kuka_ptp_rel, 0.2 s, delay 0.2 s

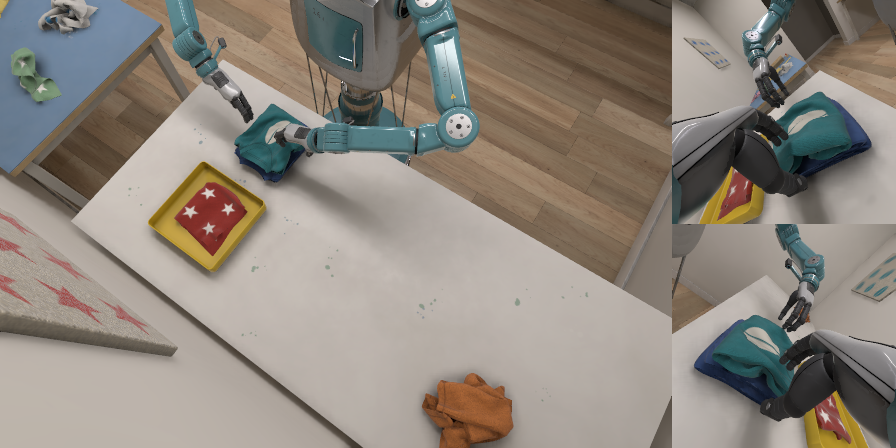R joints 66 56 -76 111 99 -41 -39, 431 -124 112, 4 22 -98, 20 96 22, 61, tips 15 9 124, 21 84 126, 4 85 126. L joints 69 51 -80 111 92 -40 -31, 430 86 111, 4 -22 -98, -19 96 -22, 61, tips 15 -9 124, 21 -85 125, 4 -85 125. Torso joints 309. Base. Camera 839 599 1196, -25 -24 -94, -60 80 -5

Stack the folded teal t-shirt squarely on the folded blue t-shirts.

R: PTP_REL {A1 0.94, A2 1.02, A3 -0.40, A4 3.18, A5 -6.16, A6 0.05, A7 9.07}
R: GRIP(60.0)
L: PTP_REL {A1 0.82, A2 0.76, A3 0.00, A4 2.99, A5 -5.35, A6 -0.94, A7 7.92}
L: GRIP(61.5)
